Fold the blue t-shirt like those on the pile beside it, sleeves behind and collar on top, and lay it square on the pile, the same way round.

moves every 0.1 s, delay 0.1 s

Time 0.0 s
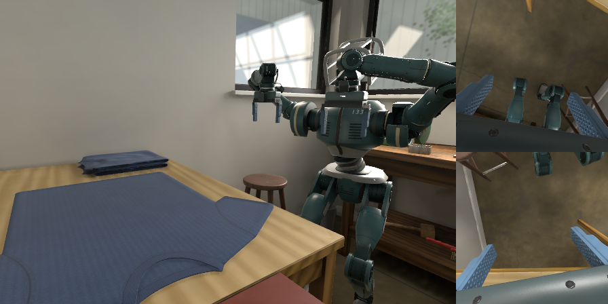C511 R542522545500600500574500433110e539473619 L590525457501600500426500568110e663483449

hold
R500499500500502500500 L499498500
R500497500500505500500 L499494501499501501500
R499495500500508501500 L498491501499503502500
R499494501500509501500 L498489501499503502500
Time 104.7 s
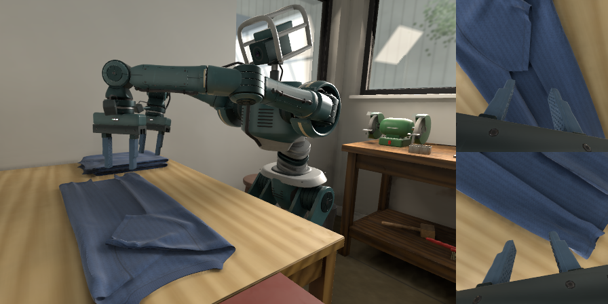C511 R435546474488597480403493524050e435476558 L435542409498600495401498514050e511491419

R524499482496513500500 L498506504499515500500
R525500481496513500500 L498506504499515500500
R525500481496512500500 L498506503499514500500
R524501482497511500500 L498506503499514500500
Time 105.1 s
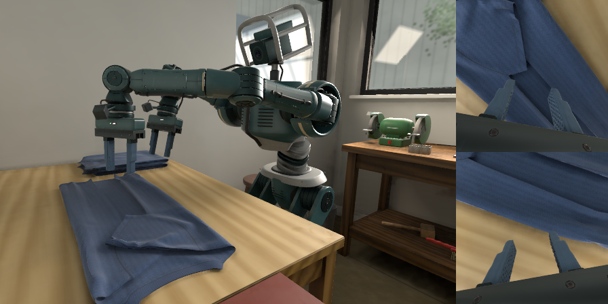C511 R446546466484596477409495542050e437473549 L434545411497600495407499536050e511492419

R523502482497511500500 L498506503499513500500
R523503481497511499500 L498505502500512500500
R523503482497510499500 L498505503500511499500
R521503483497509500500e510493476 L498504503499511499500
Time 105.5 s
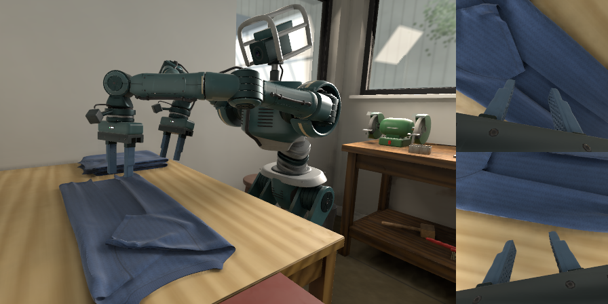C511 R456547458480595476417497556050e440470538 L433547412496600495415500553050e510493419

R520503485497508500500 L499504503499510500500
R519503485497507500500 L499504502500509500500
R517503486498506500500 L499504501500508500500
R514503488498506500500 L499503502500507500500
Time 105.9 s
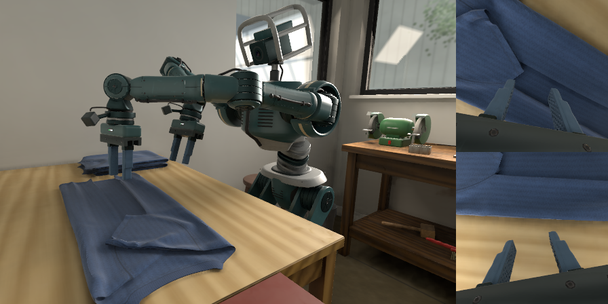C511 R464549452477594475424499565050e444469528 L433549413496600495423500564050e510494419

R509501493 L499502501500505500500
hold
hold
hold
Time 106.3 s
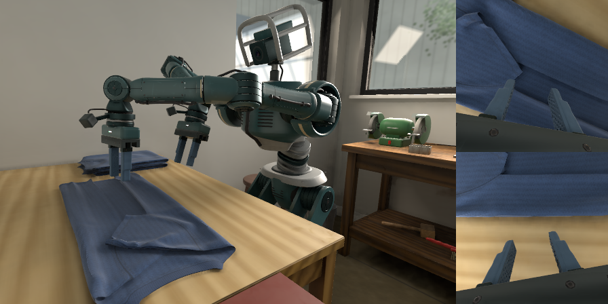C511 R466549450477594474426500567050e445469525 L432549413496600495426500567050e510494419

hold
B502497498
B505492495
B509486491
B512480487
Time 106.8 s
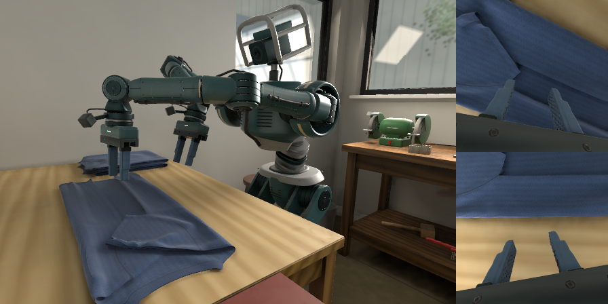C511 R463549452476594474426500568050e442469528 L429549415495600495427500568050e505494421

B515475484
B517471482
B519468480
B521465478
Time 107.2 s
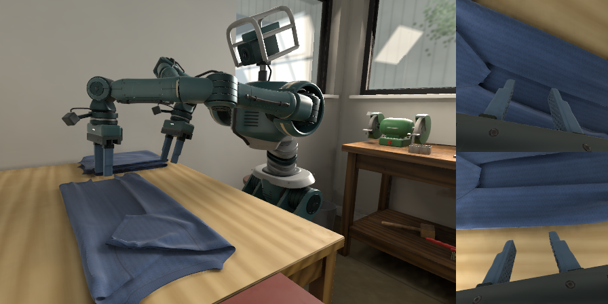C511 R448549462475594476430500571050e430469540 L413549427495600495430500571050e488494429

B521463476
B521463476
B521464477
B520466478
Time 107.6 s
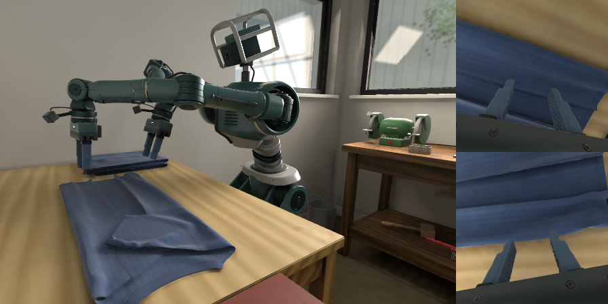C511 R428549477474594477435500576050e416469556 L390549444495600496435500576050e465494442

B519469480
B517472482
B514476485
B511481488
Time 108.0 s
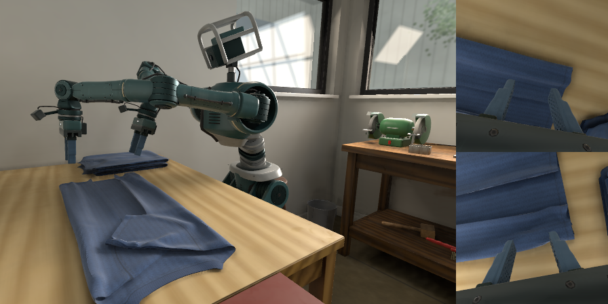C511 R412549490472594479439500580050e405469569 L372549460495600496440500580050e448494452

B508487492
B504493495
hold
hold
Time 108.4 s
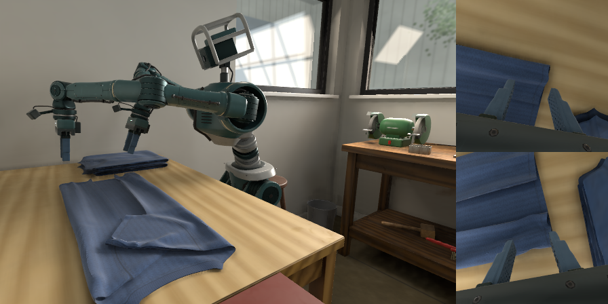C511 R406549495472594479441500581050e402469573 L366549466495600496442500581050e443494456

hold
L500500500
hold
hold
hold
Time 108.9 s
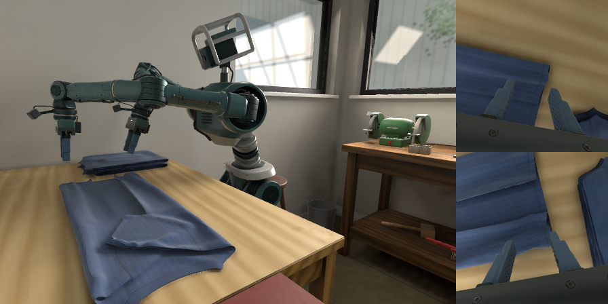C511 R407549495472594480441500581050e402469573 L366549466495600496442500581050e443494455

R500506501500500499496 L500507500500500500496
R500513501501500499500 L500513501
R500519501502500498500 L500520501500500499500
R500522501502500498500 L500522501501500499500
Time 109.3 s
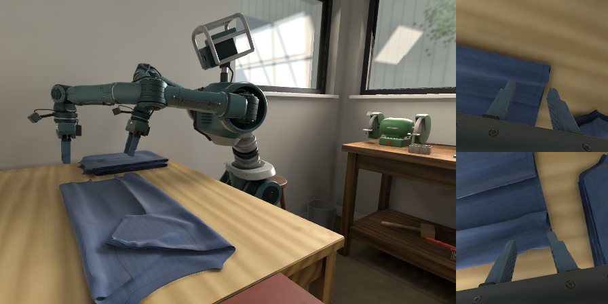C511 R407554496473595481441500581046e401471572 L366554466495600496441500581046e443497455

R500524502501500498500 L500525502
R500526502501500497500 L500525502
R500525502502500497500 L500525502501500499500
R500523502502500498500 L500524501
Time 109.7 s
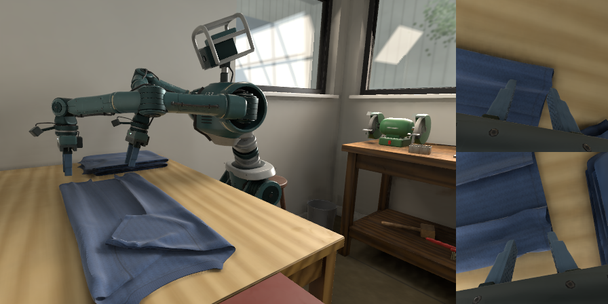C511 R407564496477596483441500581046e399477570 L366564467496600498441500581046e442503456

R500520502501500499500 L500520501
R500516501501500499500 L500516501
R500509501 L500509500
L500503500500500499500
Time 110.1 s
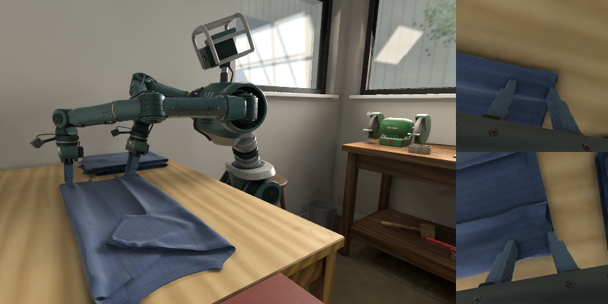C511 R407571497479597485441500581046e398481568 L366571467497600498441500581046e442506457

hold
hold
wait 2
L501500500
hold
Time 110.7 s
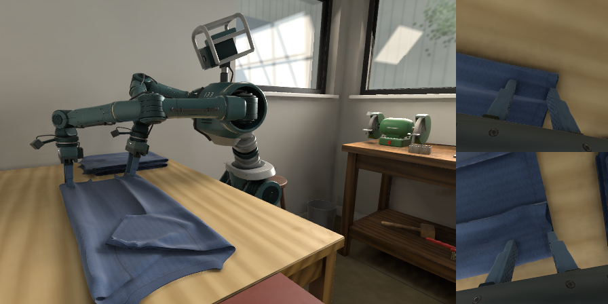C511 R407571497479597485441500581046e398481568 L366571467498600498441500581046e442506458

hold
hold
R500501500 L500501500
R500502499 L500502500
R500503499 L500504500
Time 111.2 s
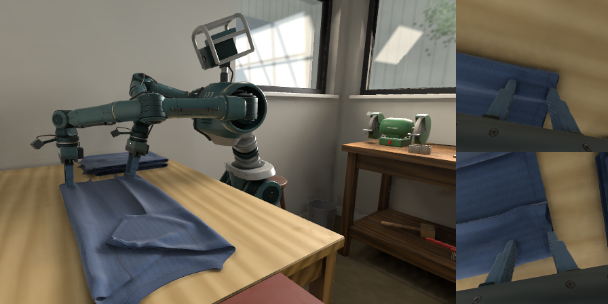C511 R407571497479597485441500581046e398482568 L366572467498600498441500581046e442507458

R499503500 L500504500
R499503500 L500504500
R499503499 L500504500
R500503499 L500504500
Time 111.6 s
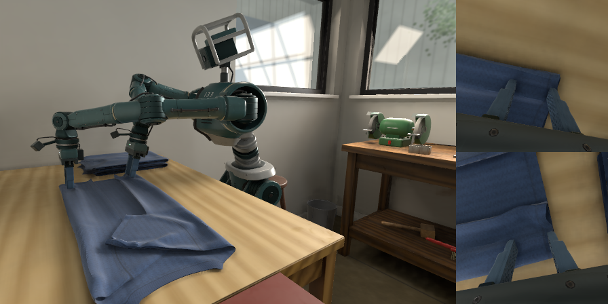C511 R407572497479597485441500581046e398482567 L366573467498600498441500581046e442508458

R500503500 L500504500
R499503500 L500504500
R499503499 L500504500
R499503499 L500504500
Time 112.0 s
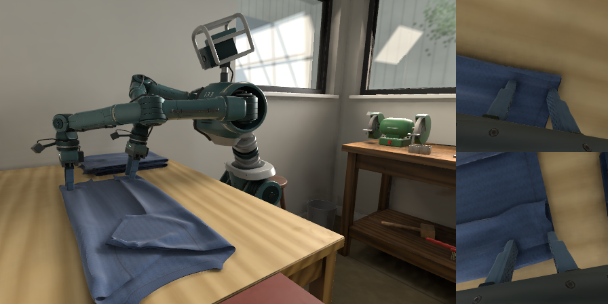C511 R406573497479596485441500581046e397483567 L366575467497600498441500581046e441508458

L500504500
R500502500 L500504500500500500500
R500503500 L500505500
hold
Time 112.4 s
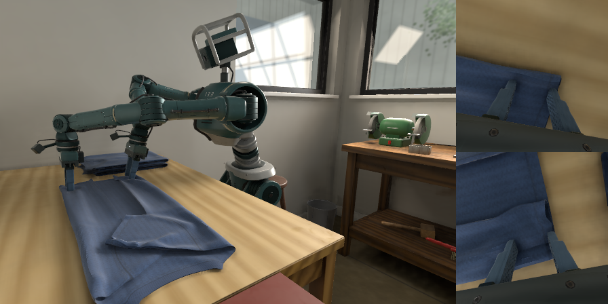C511 R406574496479596485441500581046e397483567 L366575467497600498441500581046e442508458

R499502500 L500504500
R499502500
R499502500
R499503499500500499496 L500504499500500500496
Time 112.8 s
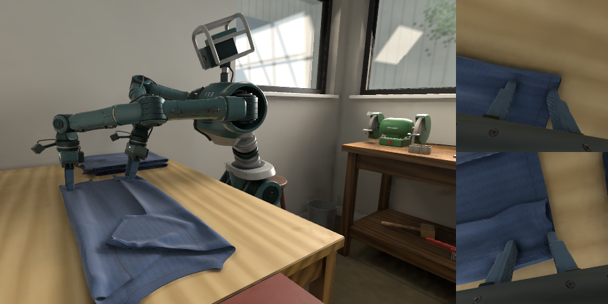C511 R406575496479596485441500581046e397484567 L366575467497600498441500581046e442508458

hold
R500502498500501500496 L501505498500500500495
R501502498 L502505497
R501503497500500500495 L502504497500500499496
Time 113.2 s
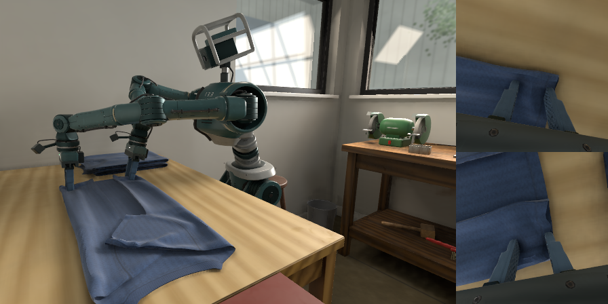C511 R406575496479597485442500581038e398484566 L367575467496600498442499581038e442508457

R501503497 L502505497
R501503498500500499496 L502505497500500499496
R502503497
R502503497500500500496 L502505497499500500496
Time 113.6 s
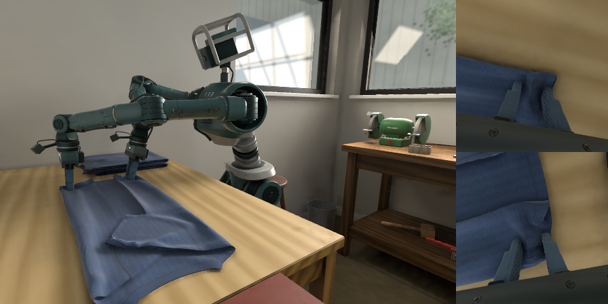C511 R407575495479597485442500581030e398484565 L367575466497600499442499581030e442508456

R502503497 L502505496
R501503498500500500495 L502505497500500499496
R501503497 L502505497
R501503497500500499496 L502505497500500499495
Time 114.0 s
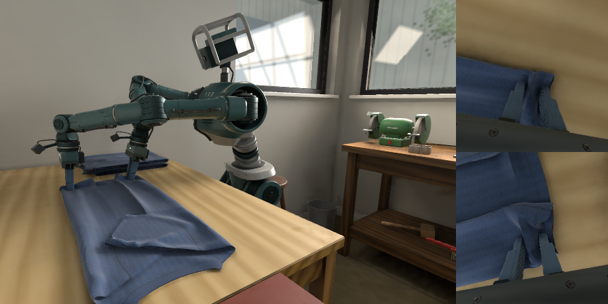C511 R407575494478596485442499581022e398484564 L368575466497600498442500581023e443508455

R502503497 L503505496
R502503497500499500496 L503505496500500500495
L502505496
R501503497500500499493 L502505496500499499493
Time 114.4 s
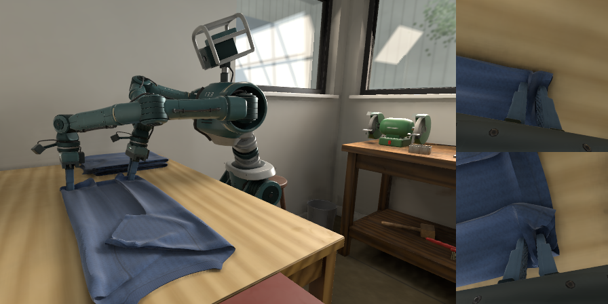C511 R408575493478596485441499581015e398485563 L368575465496600499442499581015e443508453

R502504497500500499493 L503505496499499499493
R502504497 L503505496
hold
R501503499
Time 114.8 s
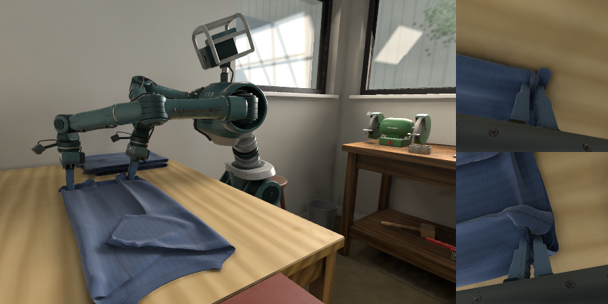C511 R409575493479597485442499581007e399485563 L369575464496600498441500581009e444507452

R500503499500500499495
hold
hold
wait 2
R501498499 L502499497
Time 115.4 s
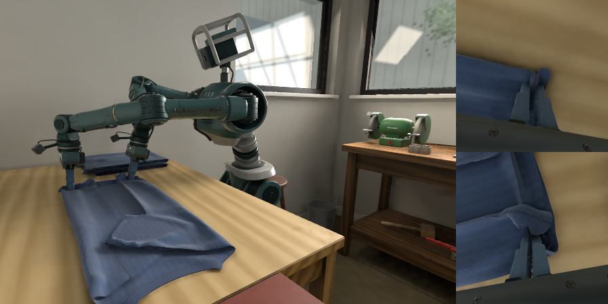C511 R409575493479597485442500581004e398485563 L369575464496600498441500581009e444507452

R502493498 L503494496
R503487496 L503488495
R504482496 L503483497
R505481496 L504481496
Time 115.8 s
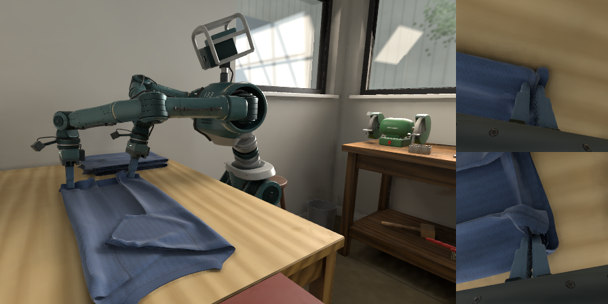C511 R410570491479597485442500581004e399482563 L370570462497600498441500581008e445504450

R505480495 L505480494
R506479493 L505479493
R507478492 L506477493
R507477492 L507478492501501499500
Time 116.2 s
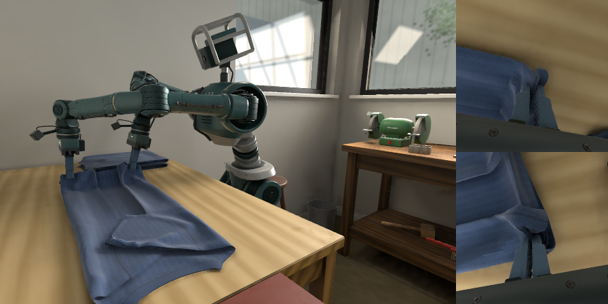C511 R412561489479597485442500581004e401478562 L372561460497600498441500581008e448499446

R508478491 L507477490
R508478490 L508478489
R509479489 L508479489
R510480488 L509480488
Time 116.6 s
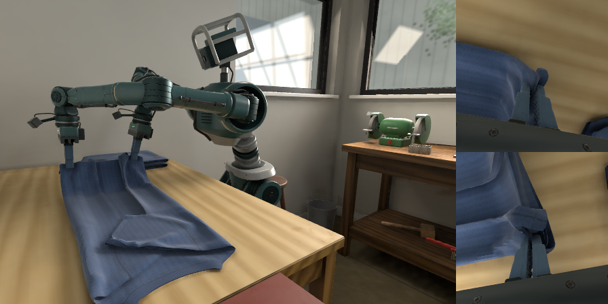C511 R416551485479597485442500581004e404474560 L376552455498600498442500581008e451494442

R510481488 L509481487
R510482488 L509483488
R509484488 L508484488
R508485488 L508485488
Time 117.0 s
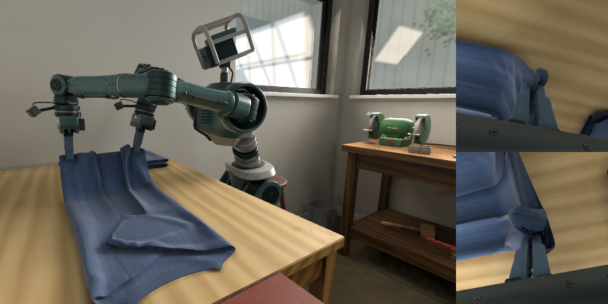C511 R420543479479597485442500581004e407472556 L379544450498600498442500581008e455491437

R508488490 L507487489
R507490491499499500500 L507490490
R506492492 L506492492
R504495495500500500500 L503495495
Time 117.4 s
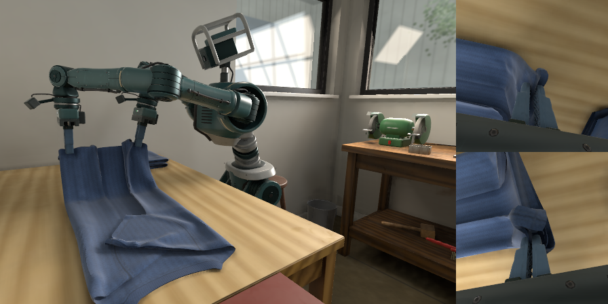C511 R423539476479597484441500581004e409470554 L382540446498600498442500581008e457489435

R502498498
hold
L500500500
hold
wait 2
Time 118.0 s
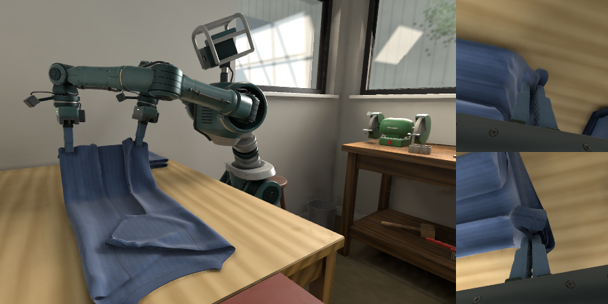C511 R423538475479597485441500581004e410470553 L383539445498600498442500581008e458488434

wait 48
B499503500
B498508500
B497513500
B496518500
B495522500
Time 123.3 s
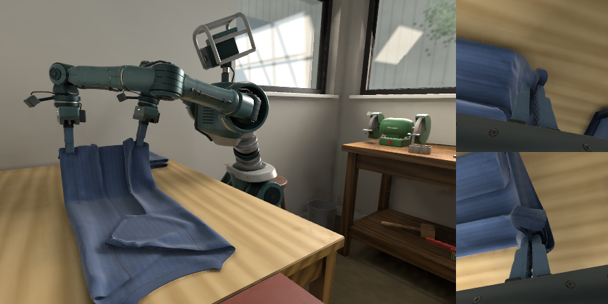C511 R426538472479597485441500581004e413470548 L385539442498600498442500581008e461488430

B494527500
B493530500
B493533500
B492535501
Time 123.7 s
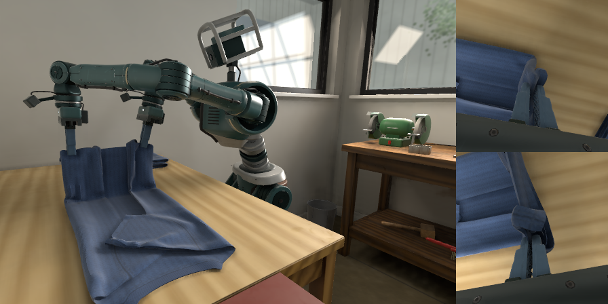C511 R433538462479597485441500581004e421470538 L392539432498600498442500581008e469488420

B492536501
B491537500
B491537500
B492537500
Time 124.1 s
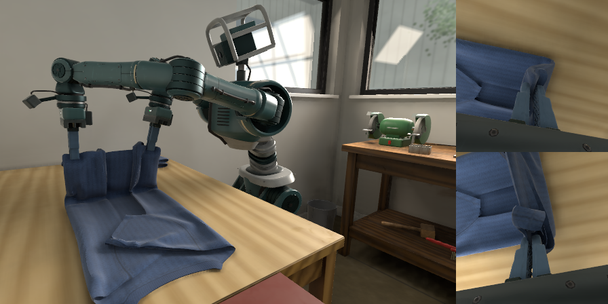C511 R443538449479597485441500581004e431470525 L402539419498600498442500581008e479488407

B492535500
B492533500
B493530501
B494528500
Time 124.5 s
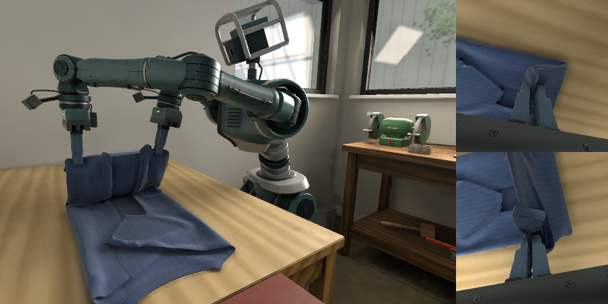C511 R452538437479597485441500581004e439470513 L411539407498600498442500581008e488488395

B495524500
B496519500
B497514500
B498509500
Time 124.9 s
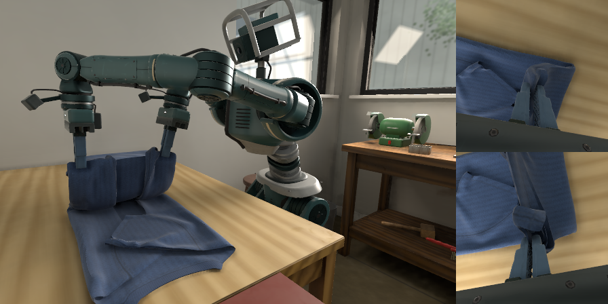C511 R458538428479597485441500581004e444470506 L417539399498600498442500581008e493488388

B499505500
hold
hold
B499502500
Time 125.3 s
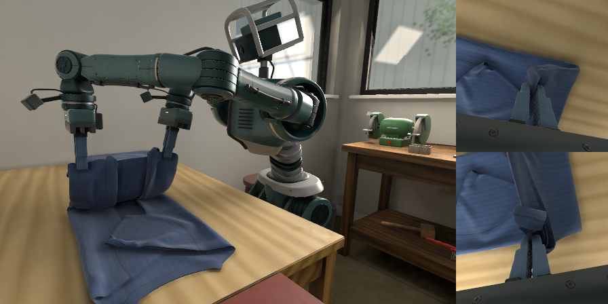C511 R459538427479597485441500581004e445470505 L418539397498600498442500581008e493488387

B499503500
B499504500
B499505500
B499506500
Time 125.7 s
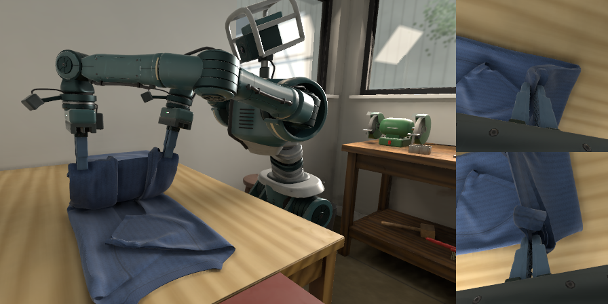C511 R459538426479597485441500581004e446470504 L419539396498600498442500581008e495488385

B498507500
B498507500
B498508500
B498508500
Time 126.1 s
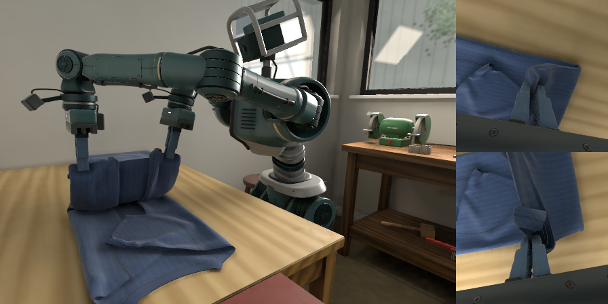C511 R461538424479597485441500581004e448470501 L421539394498600498442500581008e496488383

B498509500
B498509500
B498510500
B498510500
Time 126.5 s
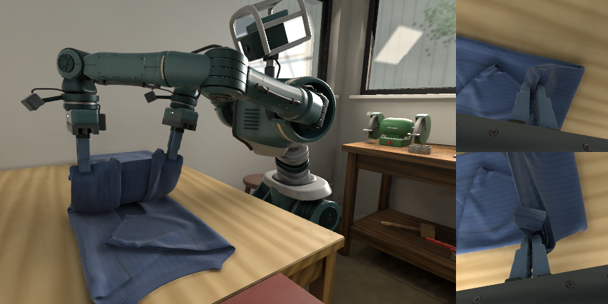C511 R464538420479597485441500581004e451470498 L423539391498600498442500581008e499488380

B498511501
B497510501
B497510500
B498511500
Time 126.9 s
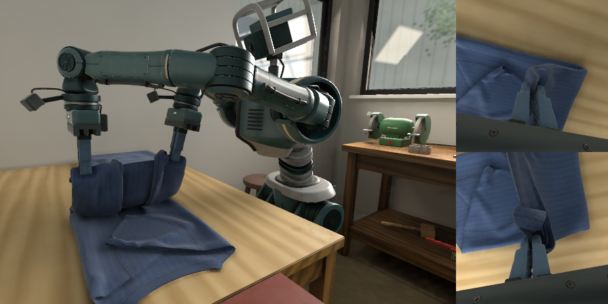C511 R467539417479597485441500581004e453470494 L426539387498600498442500581008e502488376

B498511500
B498511500
B497510500
B498510500
